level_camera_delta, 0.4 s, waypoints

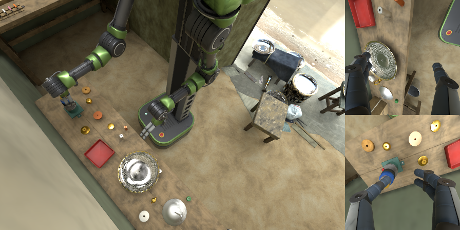R -486 1000 515, 0 100 0, 48 0 -88, 50, tips 0 -34 145, 12 33 147, -12 33 147. L -21 1069 367, -32 90 -29, 67 43 60, 126, tips 0 75 145, 12 -74 147, -12 -74 147. Base. Camera 1226, 8 91 40, 100 -9 0

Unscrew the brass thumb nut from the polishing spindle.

R500500500500500500501t500500500i500501500m500501500 L500500500500500500500 B488397582
